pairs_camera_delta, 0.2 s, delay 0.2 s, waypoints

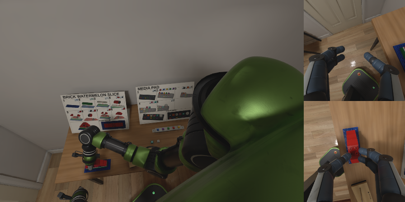R -338 344 788, -22 56 80, -7 -83 56, 16, tips 0 -16 145, 12 19 146, -12 16 147. L -393 495 664, -61 53 58, 21 -60 77, 46, tips 0 32 145, 12 -31 147, -12 -31 147. Base. Camera 1815, 0 -61 -79

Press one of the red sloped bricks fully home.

R: position x=-8 y=+2 z=+2 rotation rx=+1.2 ry=+6.6 rz=-7.2 grip=-14 thumb thumb_x=+0 thumb_y=+8 thumb_z=+0 index index_x=+0 index_y=-6 index_z=+0 middle middle_x=+0 middle_y=-9 middle_z=+0 | L: position x=+0 y=+0 z=+0 rotation rx=-0.1 ry=+0.0 rz=+0.1 grip=+1 thumb thumb_x=+0 thumb_y=+0 thumb_z=+1 index index_x=+0 index_y=-1 index_z=+0 middle middle_x=+0 middle_y=+0 middle_z=+0 | base forward=+0 left=+0 turn_left=+0.0
